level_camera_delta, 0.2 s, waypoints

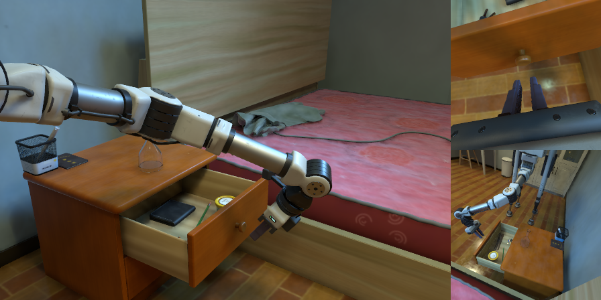R 82 526 831, -50 80 32, 54 0 84, 16. Camera 791, 0 35 94, 100 0 0

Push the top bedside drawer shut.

R475500520
